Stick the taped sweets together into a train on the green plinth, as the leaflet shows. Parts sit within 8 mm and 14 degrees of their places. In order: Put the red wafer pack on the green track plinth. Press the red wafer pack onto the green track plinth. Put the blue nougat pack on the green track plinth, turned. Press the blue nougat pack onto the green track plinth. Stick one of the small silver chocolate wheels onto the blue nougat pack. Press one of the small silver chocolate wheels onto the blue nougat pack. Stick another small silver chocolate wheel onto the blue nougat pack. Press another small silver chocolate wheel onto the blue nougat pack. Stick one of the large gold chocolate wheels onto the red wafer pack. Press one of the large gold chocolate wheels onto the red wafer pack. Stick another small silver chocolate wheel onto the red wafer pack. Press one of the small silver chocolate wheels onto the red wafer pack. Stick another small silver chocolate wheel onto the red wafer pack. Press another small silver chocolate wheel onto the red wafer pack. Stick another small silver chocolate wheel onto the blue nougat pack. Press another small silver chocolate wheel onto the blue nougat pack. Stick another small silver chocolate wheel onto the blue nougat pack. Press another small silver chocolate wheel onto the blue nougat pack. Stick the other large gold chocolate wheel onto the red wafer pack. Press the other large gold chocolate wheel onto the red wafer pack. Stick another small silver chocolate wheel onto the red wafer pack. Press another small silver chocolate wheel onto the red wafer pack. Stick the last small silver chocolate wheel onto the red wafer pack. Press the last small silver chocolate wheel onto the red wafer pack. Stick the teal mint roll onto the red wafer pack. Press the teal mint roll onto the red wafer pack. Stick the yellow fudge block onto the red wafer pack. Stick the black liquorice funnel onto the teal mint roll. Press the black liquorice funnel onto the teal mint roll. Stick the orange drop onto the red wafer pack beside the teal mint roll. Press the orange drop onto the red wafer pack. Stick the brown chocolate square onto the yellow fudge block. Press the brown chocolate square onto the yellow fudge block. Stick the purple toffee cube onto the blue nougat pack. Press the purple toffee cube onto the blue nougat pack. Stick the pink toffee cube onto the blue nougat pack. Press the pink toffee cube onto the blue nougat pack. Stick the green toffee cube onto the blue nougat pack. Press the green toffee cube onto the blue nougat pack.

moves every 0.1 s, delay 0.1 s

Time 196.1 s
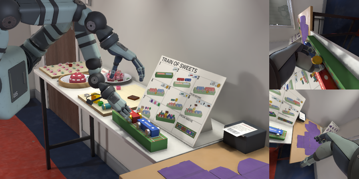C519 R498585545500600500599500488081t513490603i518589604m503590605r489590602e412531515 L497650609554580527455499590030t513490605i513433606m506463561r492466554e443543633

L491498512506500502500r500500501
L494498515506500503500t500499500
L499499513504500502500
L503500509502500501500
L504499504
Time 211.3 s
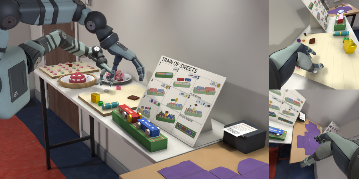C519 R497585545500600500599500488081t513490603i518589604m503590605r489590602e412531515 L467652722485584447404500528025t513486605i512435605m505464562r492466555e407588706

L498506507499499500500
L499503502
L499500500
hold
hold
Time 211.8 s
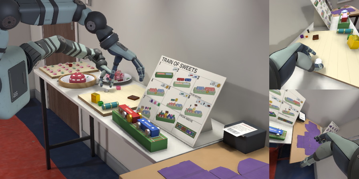C519 R497585545500600500599500488081t513490603i518589604m503590605r489590602e412531515 L466655727486582444403500525025t513486605i512435605m505464562r492466555e407593706

hold
hold
L498503497
L498507497t500498500i500501500
L498511497t500494500i500505500
L499512497
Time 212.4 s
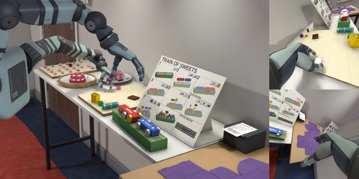C519 R497585545500600500599500488081t513490603i518589604m503590605r489590602e412531515 L466657727486582444403500525024t513486605i512436605m505464562r492466555e407594706

L499511497500501500500t500495500i500505500
L498507497t500495500i500505500
L498503498t500496500i500505500
Lt499495500i500505500
Lt499499500i500501500
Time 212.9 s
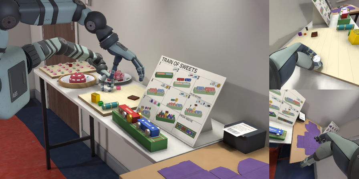C519 R497585544500600500599500488081t513490603i518589604m503590605r489590602e412531515 L466661727486582445403500526015t513479605i513441606m505464562r492466555e409596706

Lt500495499i501505499m500500499
Lt500492498i501508498m500500497r500500498
L498501498
L499498498t499492498m500500497r500500497
L498493497501500500500m500500497
Re501500501 L498490496t499494499r500500498e493492502
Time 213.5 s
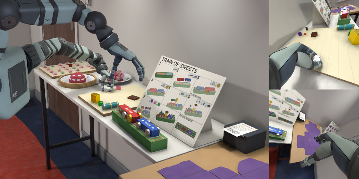C519 R497585545500600500599500488081t513490603i518589604m503590605r489590602e412531515 L466661727485582445403500526013t514478605i513442605m505464559r492466553e409596706

L497488495t500496499i500505499m500500497r500500498
L496487495m500500499r500499498
L498484493501500500500
L497489484504502500500
L498487475505504499500m500500501
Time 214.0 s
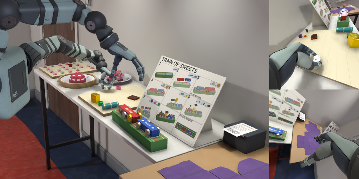C519 R497585545500600500599500488081t513490603i518589604m503590605r489590602e412531515 L466657725485583445403500526013t513478605i512442605m505463556r492466550e407593706

L497486468506506497500
L498487461509509496500
L498488454512511495500t501494499r500500501
L499490451513512494500i501506499
L499492451513513493500t501493499i501507499m500499499r499500500
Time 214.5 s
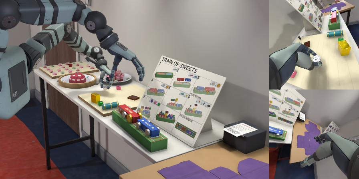C519 R497585545500600500599500488081t513490603i518589604m503590605r489590602e412531515 L466651709484591461408500538013t513478605i512442605m505464557r492465550e417570699

L500493451513513493500t500492498r499499499e531460454
L500493450513513492500m500499498r500499498e526465453
L501493450513513492500t500494499e521471453
L502494451512513491500t500496499i501505499e518477453
L504495451512513490500m500501501r500500501e514481455
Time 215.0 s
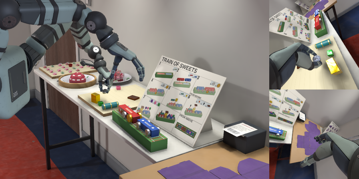C519 R497585545500600500599500488081t513490603i518589604m503590605r489590602e412531515 L467648684491599487419500558013t513478604i512442606m505462555r492464549e433549675

L506496452511513490500r500501501e511484456
L507496452511513490500m500500502e509487457
L508496452510513489500e507490459
L510497453509513488500
L511498454509513487500
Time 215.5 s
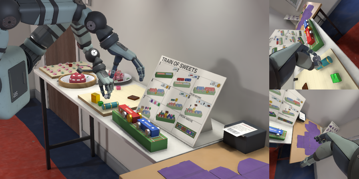C519 R497585545500600500599500488081t513490603i518589604m503590605r489590602e412531515 L472645660509599508434500575013t513478604i513442605m505463556r492465550e438541652

L512498455509512487500
L512500456508512488500
L513502458506510489500
L513505464504508492500
L510508476502504495500
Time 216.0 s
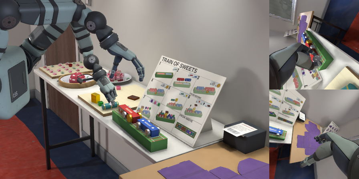C519 R497585545500600500599500488081t513490603i518589604m503590605r489590602e412531515 L480645638533593519452499588013t513478604i513442605m505463557r492465550e440540634

L507509486500502498500
L504506494
L502502498
L500500499
hold
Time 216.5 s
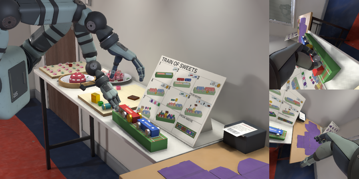C519 R498585545500600500599500488081t513490603i518589604m503590605r489590602e412531515 L484648631538591519455500589013t513478604i513442605m505463557r492465550e443543629

Lt502495499r500500501
hold
hold
L501501502
L503503503501500499500
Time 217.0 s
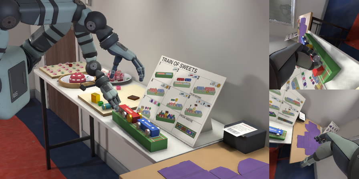C519 R497585545500600500599500488081t513490603i518589604m503590605r489590602e412531515 L484648630538591519455500589013t514478605i513442605m505463557r492465551e443543629

L504504503
L504502502
L503501502t499495499
L502502502
L502503502
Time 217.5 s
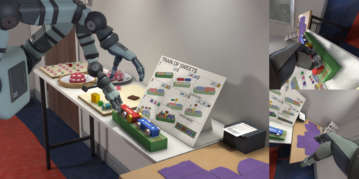C519 R498585545500600500599500488081t513490603i518589604m503590605r489590602e412531515 L486650632538590519455500589013t514478605i513442605m505463557r492465551e444545630

L503502501t500497499i500504499
L502501501t500499500i500501500
Lt501500500i500499500
Lt500501500
L499499500i500499500
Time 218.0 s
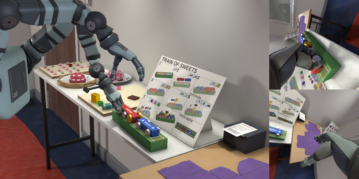C519 R497585545500600500599500488081t513490603i518589604m503590605r489590602e412531515 L487651633538590520455500589015t514479605i513441606m505463557r492465551e446546630

Lt500501500i500499500
Lt500503500i500497500
Lt500504500i500496500
L498499499i500497500m500500502r500500502
L493499497t499503500m500501504r500501503
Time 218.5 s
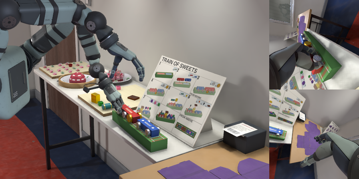C519 R497585545500600500599500488081t513490603i518589604m503590605r489590602e412531515 L487651633538590520455500589019t514482605i513438606m505463557r492465551e446546630

L487499495r500501504
L486499499502501501500t499501500m500500503e498499492
L488498505504501502500m500500502e497498490
L492498510506500503500e496497490
L496499512506500503500
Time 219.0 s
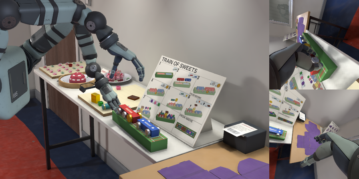C519 R497585545500600500599500488081t513490603i518589604m503590605r489590602e412531515 L483651632537590522456497590022t513485605i513437606m505463561r492466555e444545628

L501499511505500502500
L504499507
L504499504
hold
hold
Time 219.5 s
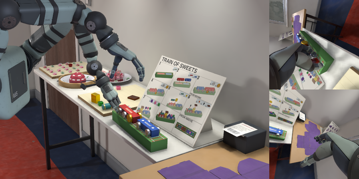C519 R497585545500600500599500488081t513490603i518589604m503590605r489590602e412531515 L483651637534590527456490589022t513485605i513437606m505464562r492466555e444544626

hold
L501500501i499501500
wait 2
L501500501
Li498500499
hold
L500499501
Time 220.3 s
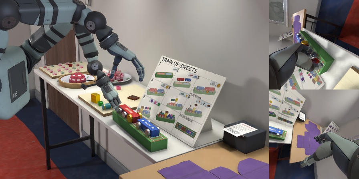C519 R497585544500600500599500488081t513490603i518589604m503590605r489590602e412531515 L483651637534590527456490589022t513485605i513437605m505464562r492466555e444544627

L496497499
L492495497500499500500
L489488498499499501500
L489481502498499502500t500502500i501498501
L491481512496499505500
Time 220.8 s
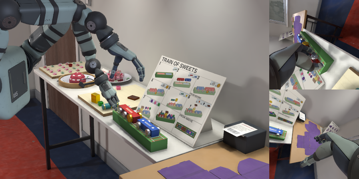C519 R498585545500600500599500488081t513490603i518589604m503590605r489590602e412531515 L481648637533590527456490589022t513485605i512437605m505464562r492466555e442542626

L493488521494499507500
L496495532492498510500
L497500539490497512500
L496503543489497513500
L495505542489498513500
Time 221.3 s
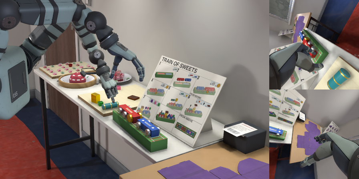C519 R498585545500600500599500488081t513490603i518589604m503590605r489590602e412531515 L478644651517597515454495589025t513486605i513435606m505464562r492466555e439539640

L496507536490498512500
L497510527492499509500
L498512517495499505500
L498512509498500503500
L498508503
